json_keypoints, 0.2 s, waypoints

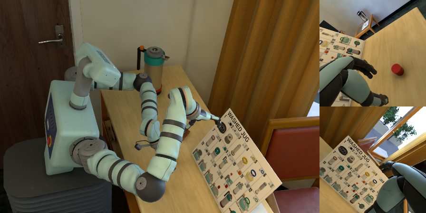R 490 -289 396, 0 0 -100, 100 0 0, 81, tips 12 -32 89, 18 110 90, 3 110 91. L 412 -195 84, 0 1 -100, -58 81 1, 47, tips 12 -10 105, 20 -69 105, 6 -70 105. Base. Camera 14 -1063 1290, 28 69 -67, 95 -31 7
{"right": {"points": [490.4, -288.6, 516.5, 440.2, -288.6, 396.4, 540.8, -288.5, 396.5], "thumb": [12.4, -31.6, 88.9], "index": [17.6, 109.8, 89.5], "middle": [3.2, 110.4, 91.2]}, "left": {"points": [411.6, -196.3, 204.5, 392.2, -167.9, 84.7, 431.2, -222.7, 84.3], "thumb": [12.5, -9.5, 104.7], "index": [20.4, -69.0, 105.1], "middle": [5.7, -69.7, 105.3]}, "base": [0.0, 0.0, 0.000]}

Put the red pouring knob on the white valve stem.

{"right": {"points": [490.5, -289.6, 516.6, 440.2, -288.0, 396.6, 540.8, -288.0, 396.6], "thumb": [12.5, -31.7, 88.7], "index": [17.6, 109.9, 89.4], "middle": [3.2, 110.4, 91.1]}, "left": {"points": [393.3, -250.1, 174.0, 376.0, -221.6, 54.0, 412.3, -277.6, 54.0], "thumb": [12.6, -10.0, 104.7], "index": [20.4, -69.2, 105.1]}}
